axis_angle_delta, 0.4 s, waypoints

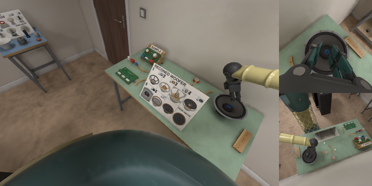R 832 -260 173, 13 -53 -84, -97 -24 1, 32. Base. Camera 113 39 807, 51 32 -80, 53 -85 0

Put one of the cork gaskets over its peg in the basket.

position: 2.9 6.5 -1.7; rotation: -0.10 -0.05 0.99 26.4
base: 0.0 0.0 0.0
